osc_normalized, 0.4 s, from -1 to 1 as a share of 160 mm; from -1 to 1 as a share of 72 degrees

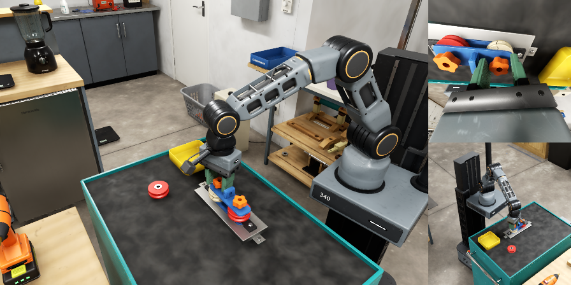R 522 -200 71, 0 -1 -100, 13 -99 1, 40. Base. Camera 975 249 598, -59 -61 -54, -72 69 0

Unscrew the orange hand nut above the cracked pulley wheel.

[0.001, 0.001, 0.005, 0.001, 0.000, -0.191, 1.00, 0.000, 0.000, 0.000]
